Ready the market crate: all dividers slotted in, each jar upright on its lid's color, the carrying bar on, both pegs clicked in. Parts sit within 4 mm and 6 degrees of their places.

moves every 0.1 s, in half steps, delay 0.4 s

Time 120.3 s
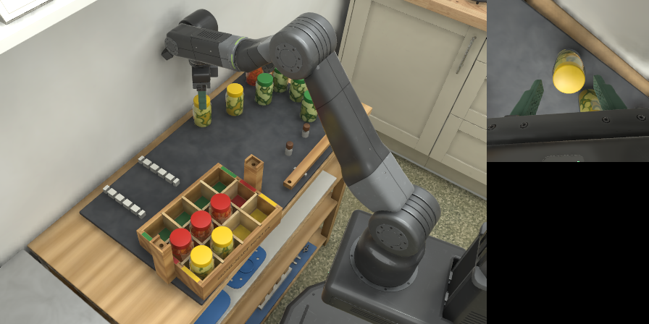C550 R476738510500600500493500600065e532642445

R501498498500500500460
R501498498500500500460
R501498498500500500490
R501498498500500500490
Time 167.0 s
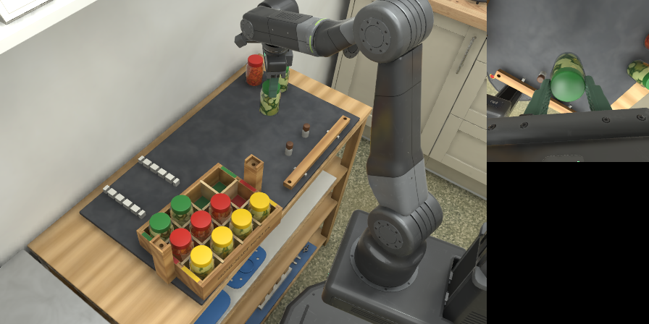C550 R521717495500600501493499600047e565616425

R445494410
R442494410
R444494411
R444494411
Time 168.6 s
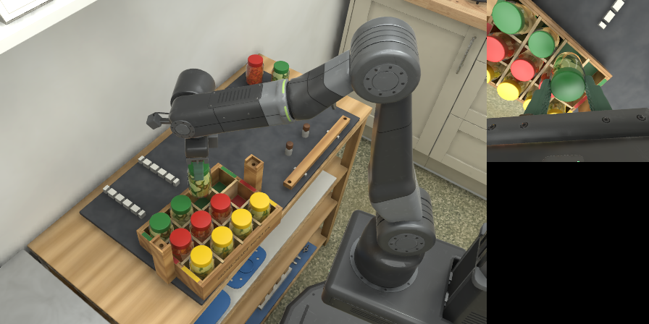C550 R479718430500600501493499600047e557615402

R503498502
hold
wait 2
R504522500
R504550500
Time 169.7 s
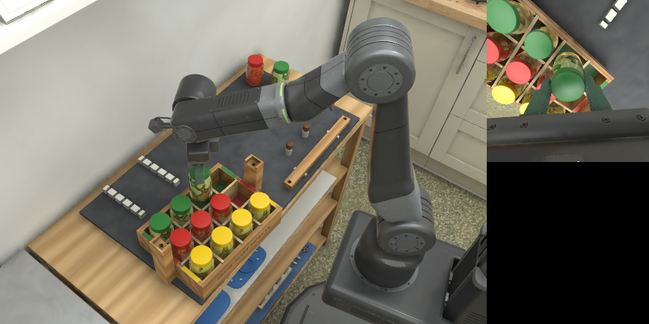C550 R480724430500600500493500600047e554616403

R503508499500500500512
R503500499
hold
hold
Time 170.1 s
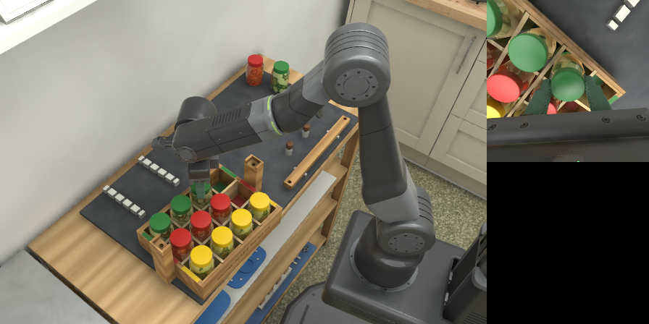C550 R480737430500600500493500600047e546620404

hold
hold
hold
hold
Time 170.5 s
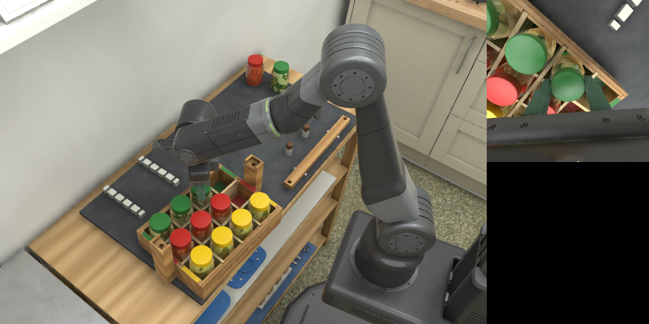C550 R480738430500600500493500600053e546620404

R502462501
R505430508500500500513
R521426534
R533446565
R541472586
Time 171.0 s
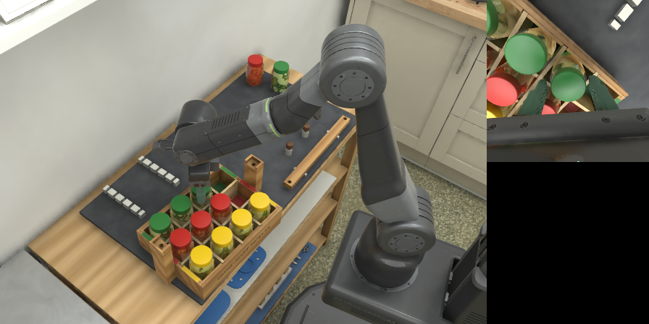C550 R480738430500600500493500600059e546620404

R544492593
R546502597
R548504598
R546504597
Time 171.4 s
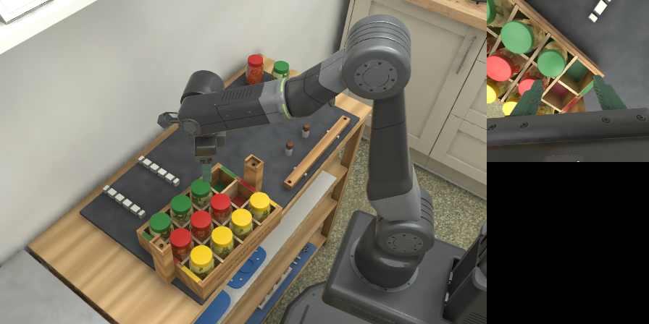C550 R484724440500600500493500600072e554616405

R546502597
R546504597
R546502597
R546504597
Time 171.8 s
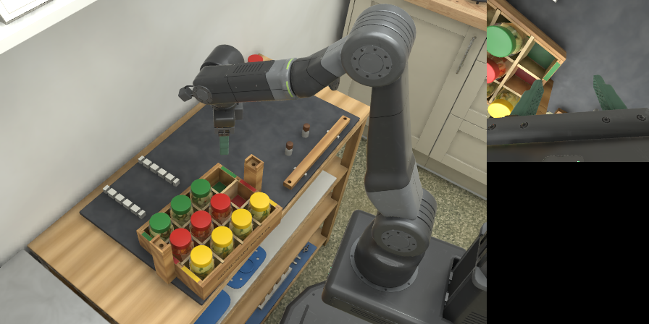C550 R494725461500600500493500600072e557616413

R546502597
R547502595
R547502595
R547504595
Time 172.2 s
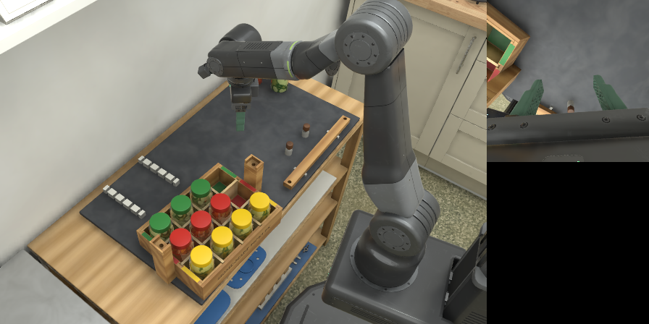C550 R504726482500600500493500600072e556618422

R545504594
R545502594
R545502594
R547502595
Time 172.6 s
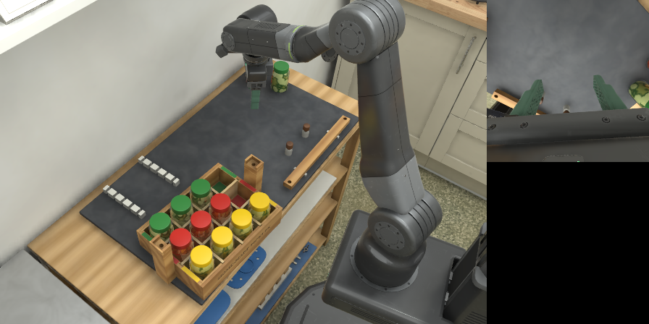C550 R513726503500600500493500600072e556622433

R547502595
R545502594
R543502590
R537502577
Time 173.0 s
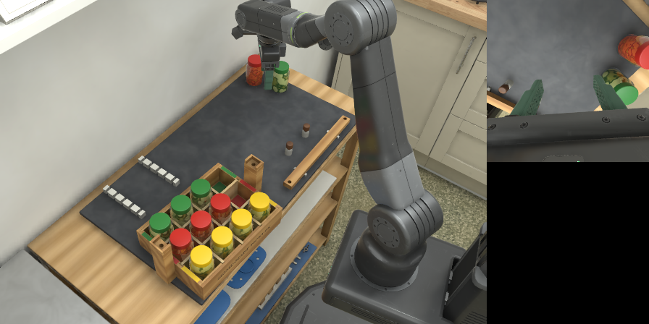C550 R524728527500600500493500600072e557630449

R530500558
R516498531
hold
hold
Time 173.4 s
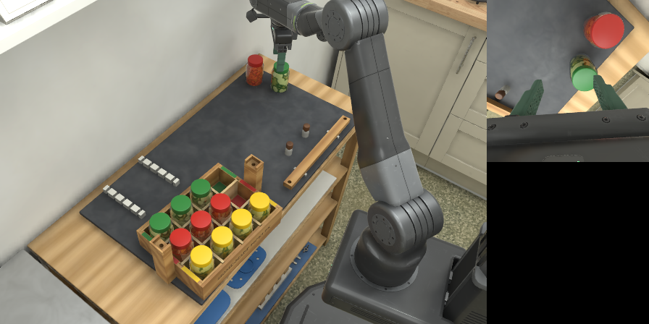C550 R532728545500600500493500600072e558637460

hold
hold
hold
hold
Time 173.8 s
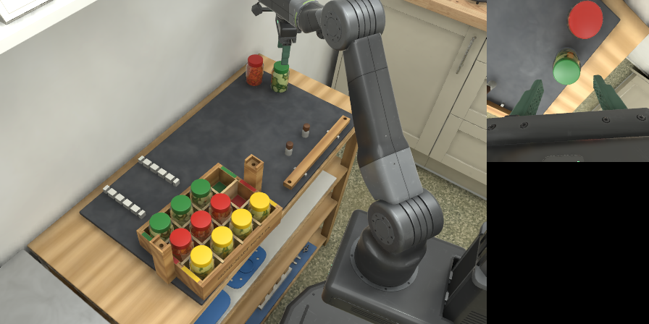C550 R535728551500600500493500600072e559641466

R500498496
hold
R500498496
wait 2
R501528498500500500492
R501556498
R499560497
R500542496
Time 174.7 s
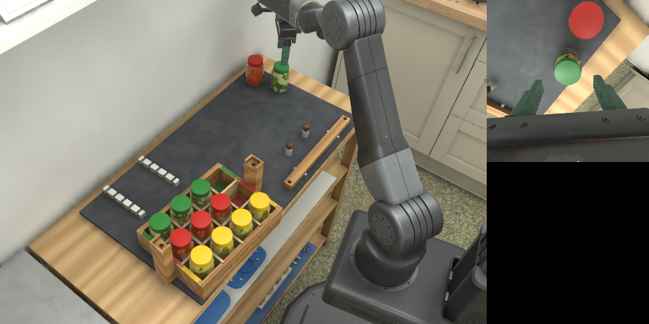C550 R535728551500600500493500600072e559641465

R502522497
R501506498
hold
R500498496500500500460
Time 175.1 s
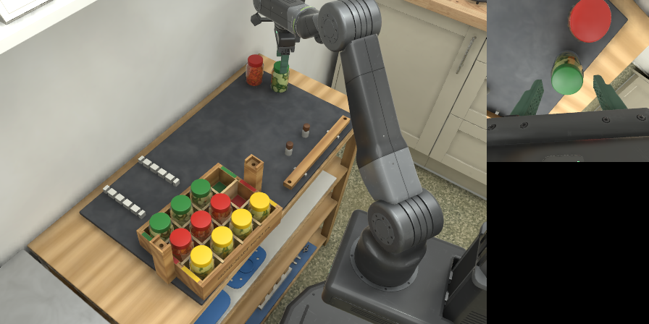C550 R535738551500600500493500600071e557643468

R502498497500500500460
R501496498500500500460
R501496498500500500490
R501496498500500500490
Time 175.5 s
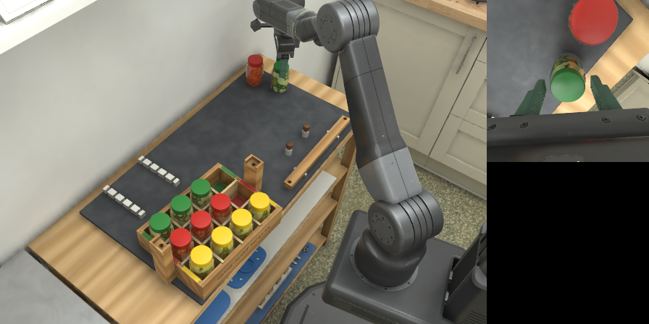C550 R535741551500600500493500600064e557644468

R501496498500500500490
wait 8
R502472497
R502444497
R499414494
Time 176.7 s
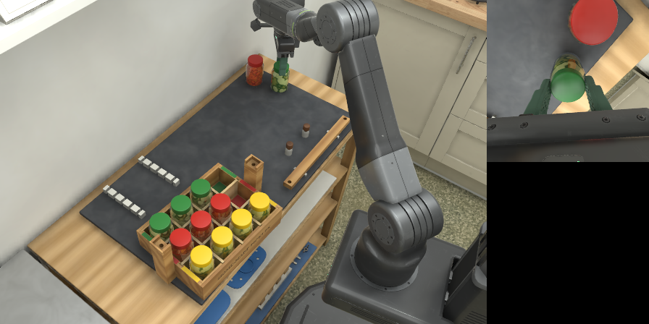C550 R535741551500600500493500600047e557645469

R495400485
R483414455
R470444423
R459472402
R458488397
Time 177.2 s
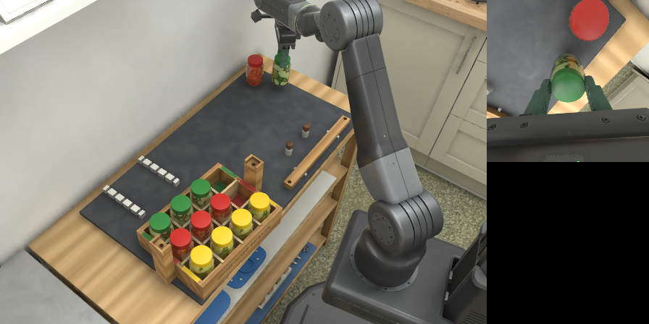C550 R535731550500600500493500600047e558641466

R457494394
R457496394
R457496394
R457496394
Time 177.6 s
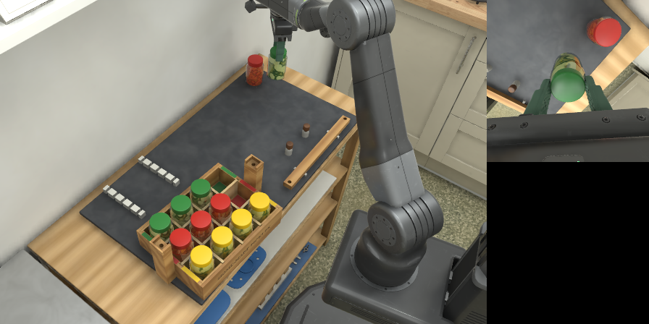C550 R529718536500600500493500600047e559631453

R457496394
R458496392
R457496394
R457496394
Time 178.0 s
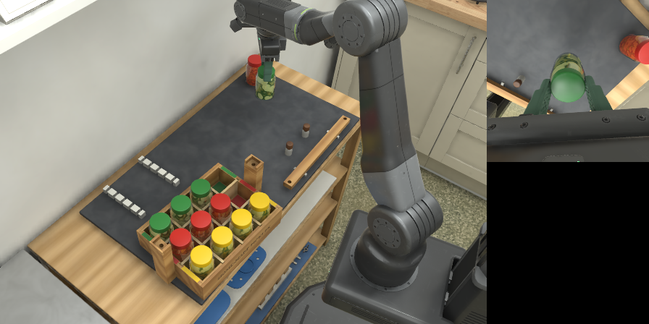C550 R520718514500600500493500600047e559623438

R459496395
R459496395
R457496394
R456496396
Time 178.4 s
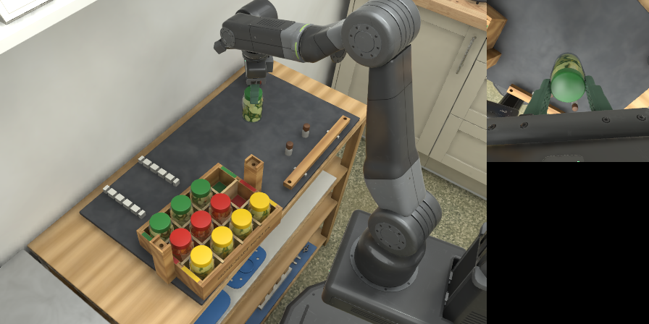C550 R510718491500600500493500600047e560618425

R458496397
R460496398
R465496412
R473496434
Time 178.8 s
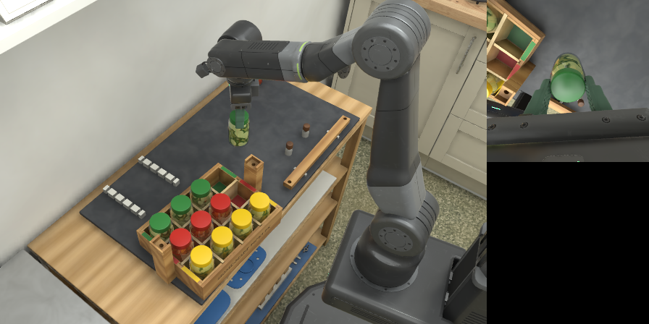C550 R501718468501600500493500600047e562615414

R485496463
hold
hold
hold
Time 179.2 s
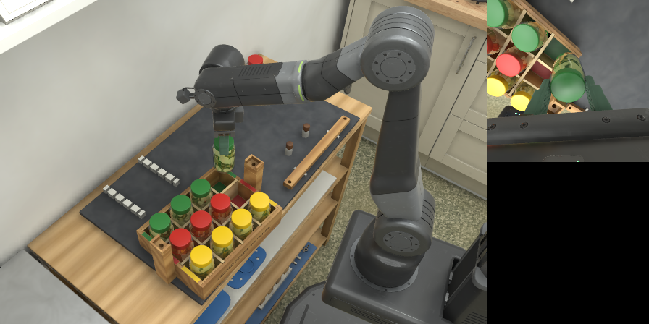C550 R492718447501600501493500600047e562614407

hold
hold
hold
R502498501
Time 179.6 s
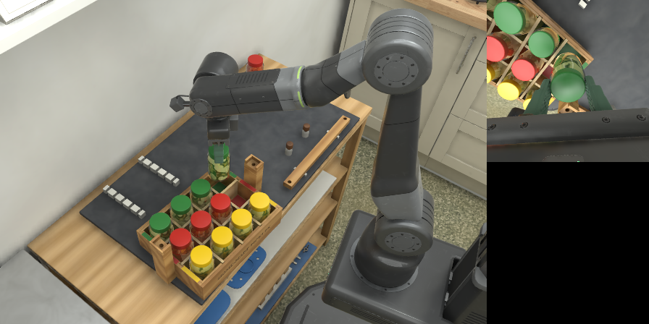C550 R490718443500600500493500600047e562614405

R502500501
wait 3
R503524499
R503550499
R501568498
